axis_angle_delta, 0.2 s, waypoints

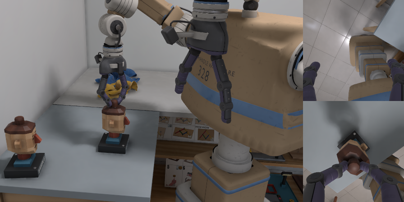R 321 -227 945, 0 1 -100, -97 -26 0, 17, tips 0 -17 145, 0 17 146. L 298 179 1098, 0 0 -100, 0 -100 0, 126, tips 0 75 146, 0 -74 147. Base. Camera 623 589 1299, -44 -82 -37, -89 46 4

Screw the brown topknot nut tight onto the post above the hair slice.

right position: -0.1 0.0 0.0; rotation: 0.00 0.00 -1.00 28.5; gripper: 0.3; thumb: 0.0 1.5 -0.6; index: 0.0 -2.3 -1.1
left position: 0.0 0.0 0.0
base: 0.0 0.0 0.0
